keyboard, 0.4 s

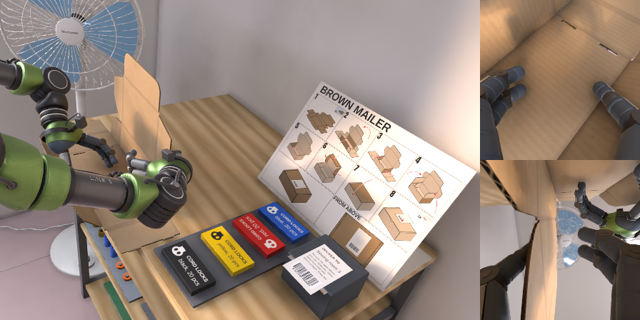R -128 548 782, -53 28 80, -83 3 -56, 42, tips 0 -31 146, 12 29 147, -12 29 147. L -247 632 809, 73 66 -18, -31 8 -95, 79, tips 0 48 145, 12 -48 147, -12 -48 147. Base. Camera 1433, 9 56 83, 99 -15 0

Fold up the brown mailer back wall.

R> f4 k1 thumb 0 -1 -1 index 0 1 0 middle 0 2 0 L> x1 thumb 0 1 1
